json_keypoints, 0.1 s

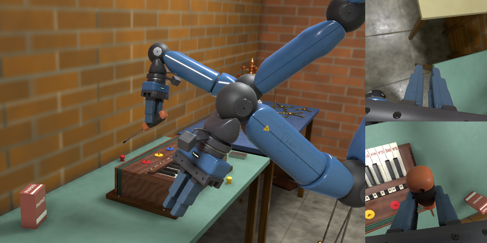R 643 -310 318, 7 29 -96, 55 79 27, 31. L 576 305 322, 46 8 -88, 58 -78 23, 15. Base. Camera 598 987 677, -4 -96 -27, -100 3 4
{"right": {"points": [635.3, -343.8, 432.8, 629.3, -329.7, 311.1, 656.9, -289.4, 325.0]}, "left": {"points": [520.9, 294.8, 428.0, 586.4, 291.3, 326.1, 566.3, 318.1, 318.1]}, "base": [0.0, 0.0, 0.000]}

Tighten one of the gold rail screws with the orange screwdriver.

{"right": {"points": [634.9, -353.0, 429.7, 636.9, -316.0, 315.1, 649.9, -302.3, 321.5]}, "left": {"points": [520.7, 294.8, 428.1, 586.3, 291.3, 326.2, 566.1, 318.2, 318.1]}, "base": [0.0, 0.1, 0.000]}
